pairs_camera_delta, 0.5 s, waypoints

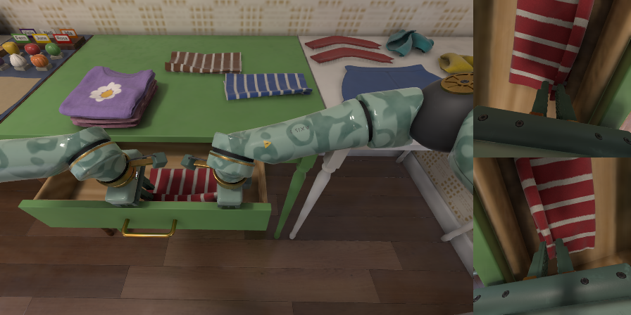R -23 88 547, -9 45 89, 0 -89 45, 15. L -221 85 549, 9 44 89, 2 90 -44, 13. Base. Head 0 50. Camera 1197, 0 -64 -77

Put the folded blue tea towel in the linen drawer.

R: position x=+0 y=-5 z=-6 rotation rx=-1.5 ry=+0.0 rz=+0.0 | L: position x=+0 y=-5 z=-7 rotation rx=-1.5 ry=+0.0 rz=+0.0 | base forward=+0 left=+0 turn_left=+0.0
